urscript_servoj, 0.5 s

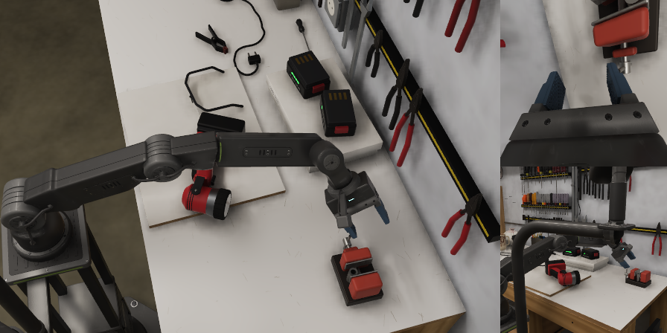R joints 7 65 36 -35 53 -72, 692 -210 96, 41 -51 -76, -87 3 -49, 64. Camera 291 -724 1187, 15 54 -83, 97 -26 0
servoj([0.1243, 1.1316, 0.6304, -0.6079, 0.9190, -1.2567])
rq_move(80)

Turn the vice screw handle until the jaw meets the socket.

servoj([0.1348, 0.9785, 1.0151, -0.7527, 0.7248, -1.0584])
